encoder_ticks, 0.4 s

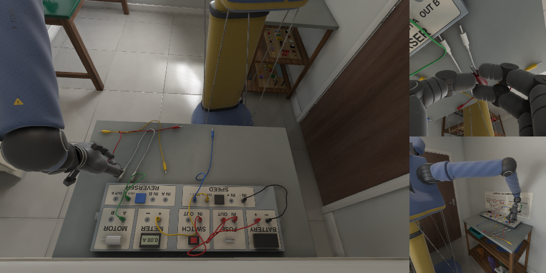R joints 92 62 -124 73 -78 23 -123, 617 -689 120, -35 16 -92, -73 -67 16, 0, tips 0 -14 158, 15 10 160, -15 4 158. Torso joints 872. Base. Camera 961 -482 793, -49 17 -86, 21 97 8
3095,2756,635,2881,1159,2308,649,0,0,-14,158,15,10,160,-15,4,158,872,0,0,2048

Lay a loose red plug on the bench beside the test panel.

3004,2766,673,2729,1216,2391,754,0,0,-7,154,15,-3,151,-15,5,159,872,0,0,2048
